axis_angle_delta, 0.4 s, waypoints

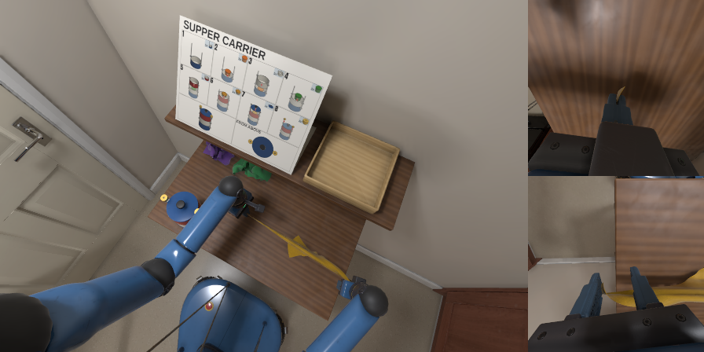R 435 -322 68, 14 4 -99, -17 99 2, 45. L 502 123 70, 0 -17 -99, 99 -14 2, 2. Base. Camera 293 -51 1037, 36 17 -92, 47 -88 2

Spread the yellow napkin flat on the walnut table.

right position: -0.1 -1.7 0.1; rotation: -0.62 0.01 -0.79 3.4; gripper: 5.0
left position: 0.1 1.3 0.0; rotation: 0.97 -0.08 0.23 2.0; gripper: 0.0
base: 0.0 0.0 0.0
